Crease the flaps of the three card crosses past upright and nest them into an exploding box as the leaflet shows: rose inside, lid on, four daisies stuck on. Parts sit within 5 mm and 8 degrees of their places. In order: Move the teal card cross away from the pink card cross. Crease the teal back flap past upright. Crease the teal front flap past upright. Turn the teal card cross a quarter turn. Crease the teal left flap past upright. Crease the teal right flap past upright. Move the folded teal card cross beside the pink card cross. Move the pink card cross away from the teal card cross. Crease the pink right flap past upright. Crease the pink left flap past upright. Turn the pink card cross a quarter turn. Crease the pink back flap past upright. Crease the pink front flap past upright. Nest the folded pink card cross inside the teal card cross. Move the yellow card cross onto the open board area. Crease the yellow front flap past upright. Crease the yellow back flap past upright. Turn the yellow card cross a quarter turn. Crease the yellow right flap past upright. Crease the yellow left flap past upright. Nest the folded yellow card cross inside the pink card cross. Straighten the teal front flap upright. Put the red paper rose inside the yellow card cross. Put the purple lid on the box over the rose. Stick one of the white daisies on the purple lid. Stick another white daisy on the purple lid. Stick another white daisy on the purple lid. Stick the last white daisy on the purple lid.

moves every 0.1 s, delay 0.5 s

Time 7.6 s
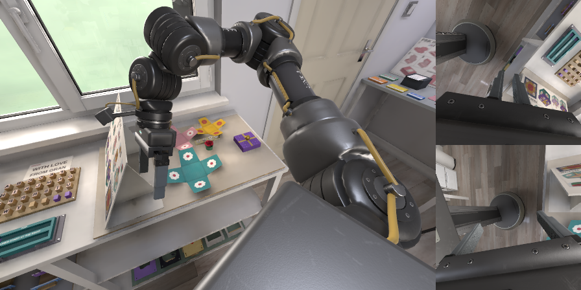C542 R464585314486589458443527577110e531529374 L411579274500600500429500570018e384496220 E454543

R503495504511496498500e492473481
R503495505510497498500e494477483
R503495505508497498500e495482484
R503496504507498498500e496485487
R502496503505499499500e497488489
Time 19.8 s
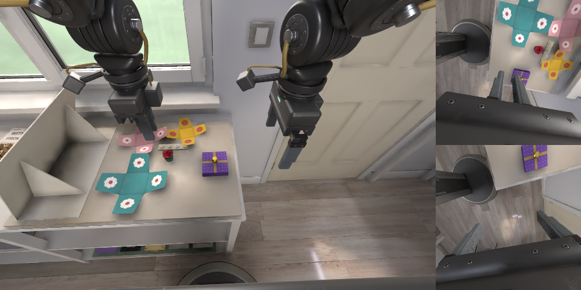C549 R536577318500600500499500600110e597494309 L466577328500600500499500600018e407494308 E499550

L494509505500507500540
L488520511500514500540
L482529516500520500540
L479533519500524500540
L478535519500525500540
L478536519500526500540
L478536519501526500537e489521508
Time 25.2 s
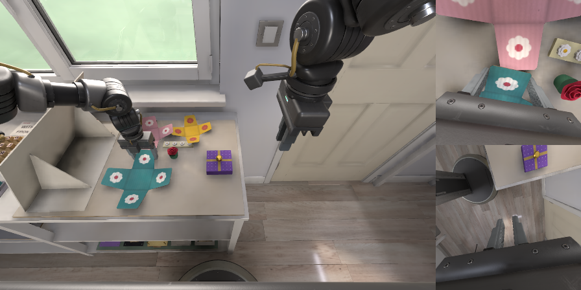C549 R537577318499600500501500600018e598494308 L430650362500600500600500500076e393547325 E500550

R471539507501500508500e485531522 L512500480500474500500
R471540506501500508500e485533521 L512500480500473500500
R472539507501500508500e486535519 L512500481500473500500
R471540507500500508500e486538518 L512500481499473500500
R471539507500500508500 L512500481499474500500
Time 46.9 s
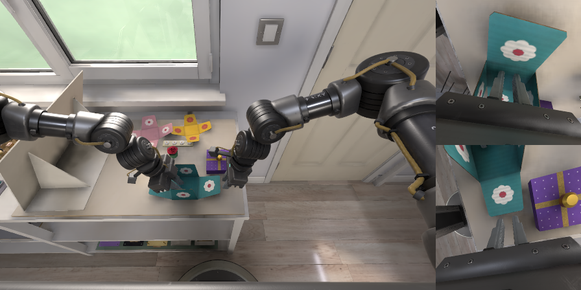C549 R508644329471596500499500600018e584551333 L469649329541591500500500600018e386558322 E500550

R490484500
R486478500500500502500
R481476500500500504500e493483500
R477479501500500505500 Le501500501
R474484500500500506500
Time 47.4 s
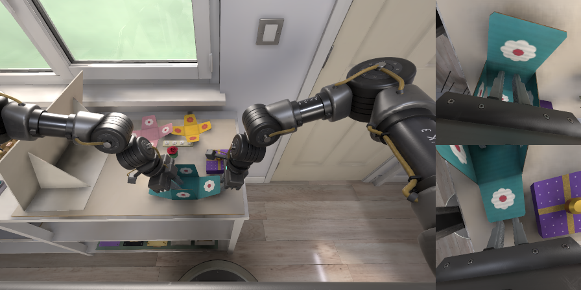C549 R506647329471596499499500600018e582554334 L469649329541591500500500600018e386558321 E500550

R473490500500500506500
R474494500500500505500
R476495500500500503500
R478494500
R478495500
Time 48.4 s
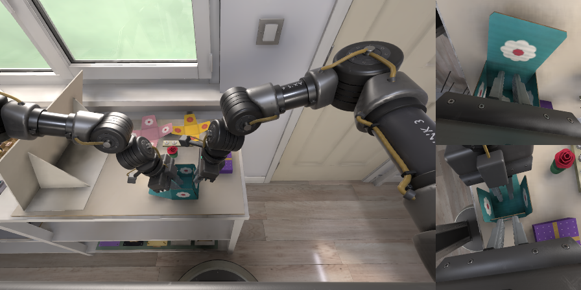C549 R482632329460592500499500600018e568547335 L469648329541591500500500600018e386557322 E500550

R489514500 L464481499500500509500e487472491
R491518499e490512499 L456484499500500504500e470481478
R498524500e497515500 L450488499e461488469
R505527500e504518500 L452493499e464493468
R508524500e505518500 L466509499
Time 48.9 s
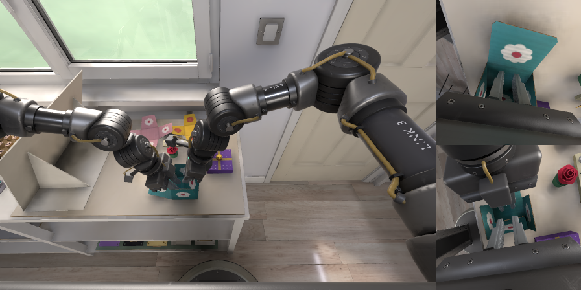C549 R475633329460592500499500600018e562548334 L466646329535594500499500600018e386555321 E500550

R505515500e504511500 L485522500
R502509500 L496521500
L501511500
R500502500500500500500 L505503500
L508500500
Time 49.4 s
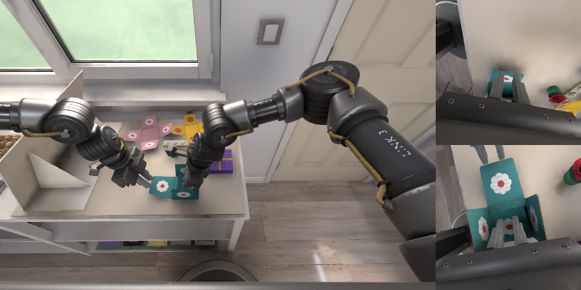C549 R474645329460592500499500600018e559557334 L442641329530595500500500600018e370547309 E500550

L510492501
L510484501
L515478501500500497500
L519476500500500495500
L523479500500500495500
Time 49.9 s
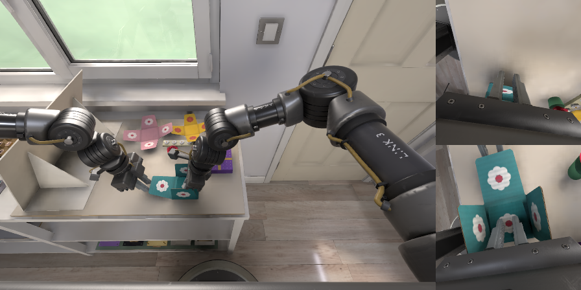C549 R474647329460591500499500600018e559558334 L442646329530595500500500600018e371550310 E500550

L527483501500500495500e511492509
L528489501500500494500e511496509
L526493501500500494500
L524495500
L521494501
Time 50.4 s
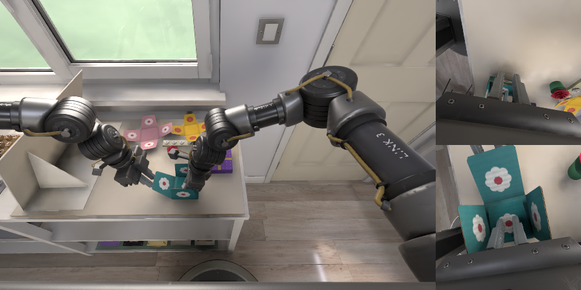C549 R474647329459591500499500600018e559558334 L449637329534594500499500600018e372546311 E500550

L518494501
L514494501
L507496500
R501501500
R507496500
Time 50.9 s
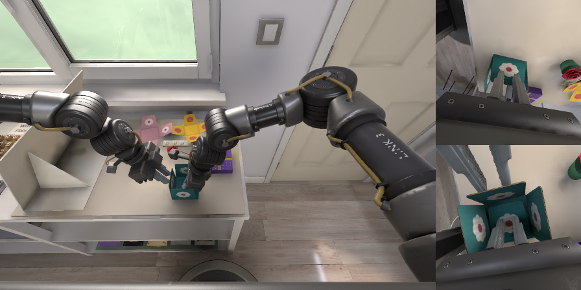C549 R474647329460591500499500600018e559558334 L464632329541591500500500600018e380545317 E500550

R514490500 L500500500
R520484501 L502500500
R524482501 L504501500
R527484500500500499500 L509503500
R527485499500500497500 L515506500
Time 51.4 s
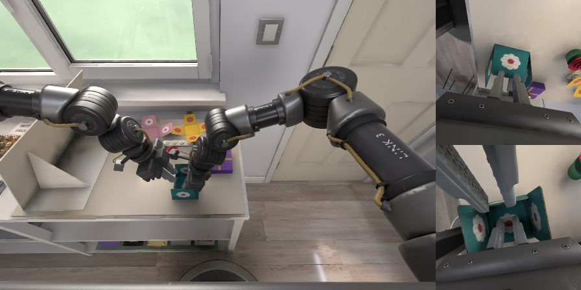C549 R476647329460591500499500600018e560558334 L467630329541591500500500600018e383544319 E500550

R519477500500500492500e501469499 L516509500
R507470500500500487500e475456497 L514511500
R490473500500500485500 L511514500
R480484499500500487500 L507518499
R485496499500500492500 L501524500
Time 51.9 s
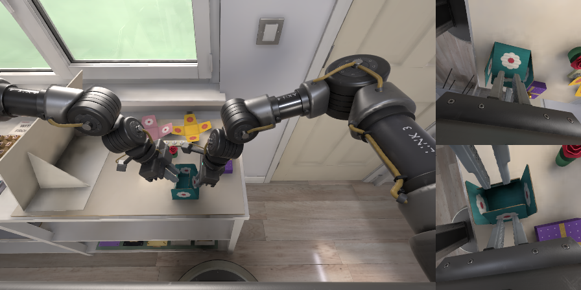C549 R487639329461592500499500600018e570553335 L470631329541591500499500600018e384544320 E500550

R495505500 L495527501e497517499
R504506501 L494523500
R506503500 L497516500
R505501500 L499508499
R501500500
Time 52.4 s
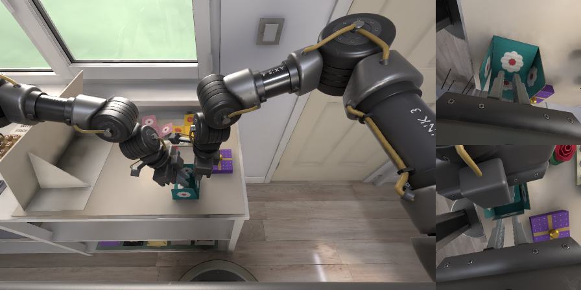C549 R485628329481598500499500600018e556536333 L476640329541591500500500600018e392552325 E500550

R500496500
R500492500
R500488500
R500487500
R500491500
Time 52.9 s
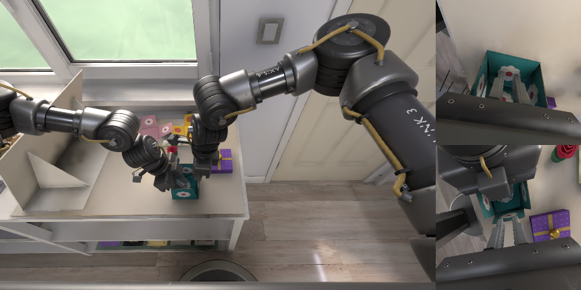C549 R486629329481598500500500600017e556537333 L474647329541591500499500600018e390556324 E500550

L499501500
L493496500
L486490500
L480484499
L476482499
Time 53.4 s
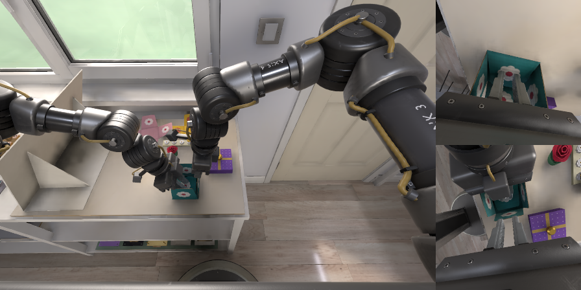C549 R486624329481598500500499600018e556534332 L474647329541591501499500600018e390556324 E500550

L474484499
L474485500500500502500
L481478500499500508500e500472498
L491469500499500513500e519459510
L499469500500500510500
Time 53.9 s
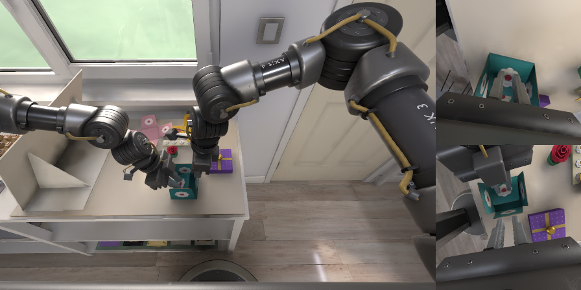C549 R486624329481598500499500600018e557533332 L468642329541591500499500600018e385553321 E500550

L501476499
L500487500
hold
hold
L501500500
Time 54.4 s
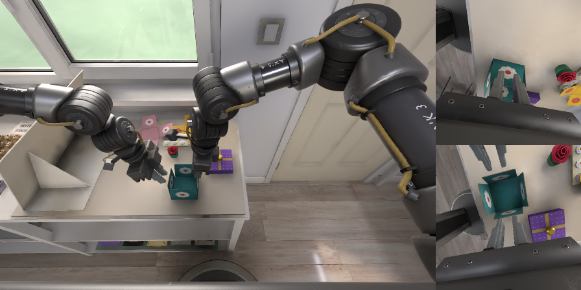C549 R487625329481598500499500600018e557533332 L458631329530595500500500600018e381541317 E500550

L501499500500500501500
hold
hold
hold
hold
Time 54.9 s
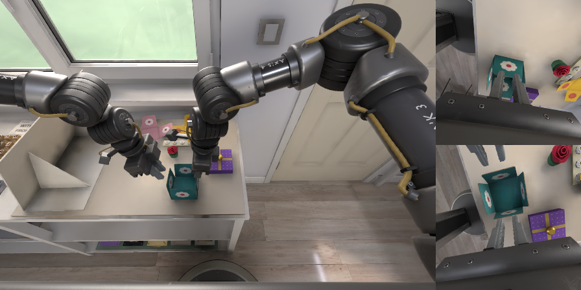C549 R486625329481598500499500600018e557533332 L458626329529596500499500600018e383536317 E500550

hold
R510498507500500501500 L509499506500500504500
R522496515500500503500 L518499513500501509500
R534495524500501504500 L528498520500501514500
R539496528499501505500 L533497523500500517500
R534496524499501505500e542498497 L529497520500500515500
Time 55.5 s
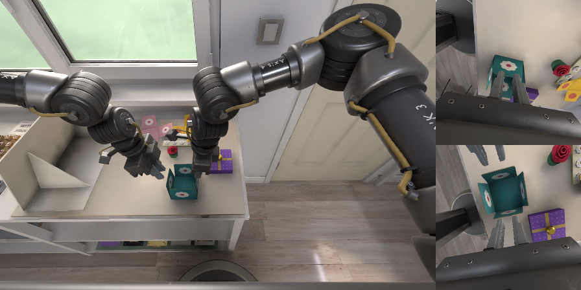C549 R486625329481598500499500600018e557533332 L458626329528596500499500600018e383535318 E500550

R525496518500501504500e532497496 L520497515500501511500
R511497509e516499498 L508498507
R502498503e505502500
Re500500500 L499501500500500500500
hold
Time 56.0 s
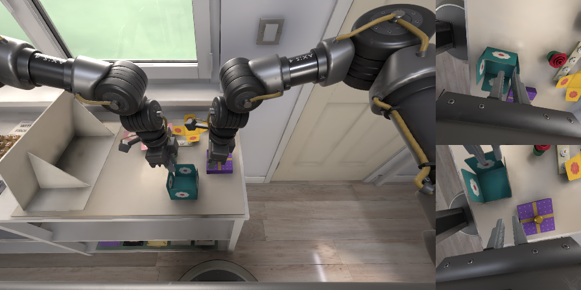C549 R498623338476597500500500600018e572534332 L468625336511599500500500600018e405530328 E500550

hold
hold
hold
L499500500
L499500501
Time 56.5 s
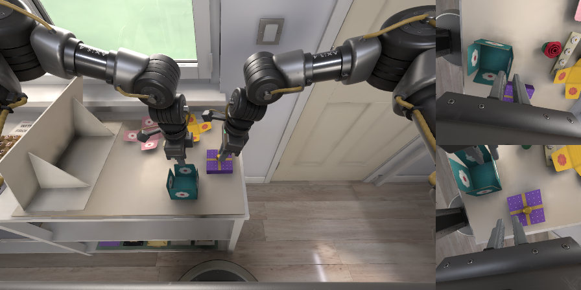C549 R505622343473596500501500600018e581533331 L474625340501600500501500600018e420528331 E500550

hold
hold
hold
L499508499500499500512
L499516498501499501500e504508503
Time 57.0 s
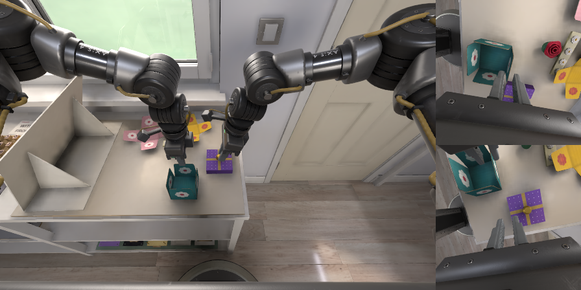C549 R505622343473596500501500600018e581533331 L474624340501600500501500600018e419527331 E500550

L500520499e505511504
L501517500500500500500e504512504
L500510500e501507502
hold
L500500499
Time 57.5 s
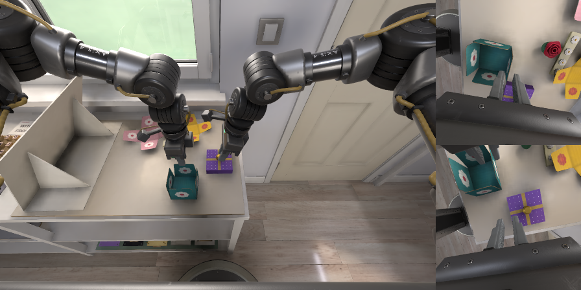C549 R505622343473596500501500600018e581533332 L473627340500600500500500600028e420529332 E500550

hold
hold
hold
L500500500500500500470
hold
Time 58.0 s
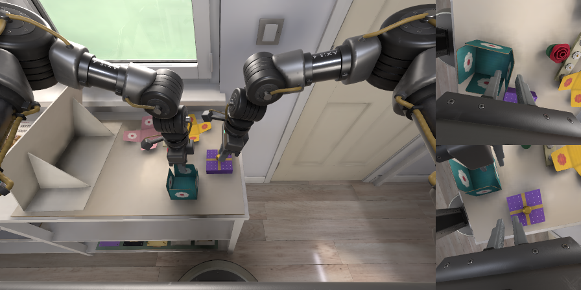C549 R505622343473596500501500600018e581533331 L473633340500600500500500600030e421533332 E500550

hold
hold
hold
hold
hold
hold
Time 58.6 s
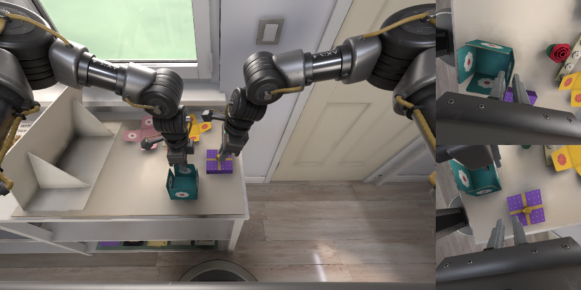C549 R505622343473596500501500600018e581533331 L473632340500600500500500600003e421532332 E500550

L498493500
L495482502
L484481507498500500500
L468490514494500500500
L455499520492500500500
L450503523491500500500
L451503522491500500500e480502494
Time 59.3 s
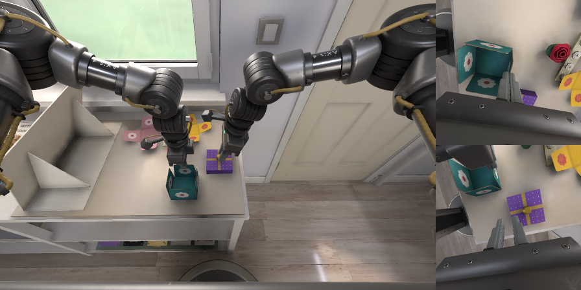C549 R505622343473596500501500600018e581533331 L473631340500600500500500600000e419530332 E500550

L451503521491500500500e485501495
L451502521492500500500e491502497
L451502521492500501500
L456503520493500501500
L465505516494500500500
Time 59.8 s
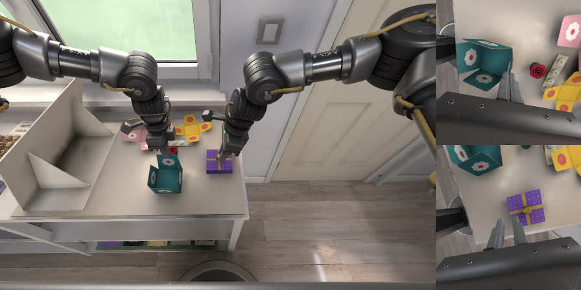C549 R505622343473596500501500600018e581533331 L454627349500599488500512599000e406530328 E500550

L477509510496500500500
L489512505
L496511502
L499506500
hold
